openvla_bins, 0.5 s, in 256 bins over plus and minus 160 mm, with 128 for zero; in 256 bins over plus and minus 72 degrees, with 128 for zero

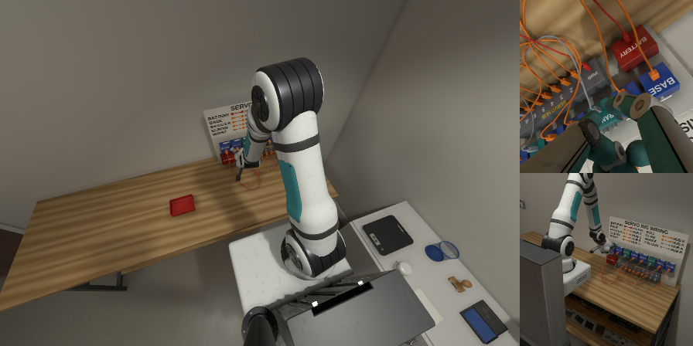R -91 -77 937, -21 -9 97, -25 -96 -14, 35, tips 0 28 100, 12 -4 147, 16 19 107, -16 18 107, -12 -3 146. Camera 949, 0 -56 -83

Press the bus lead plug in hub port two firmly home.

102 119 116 128 128 128 57 128 128 128 128 128 128 128 128 128 128 128 128 128 128 128
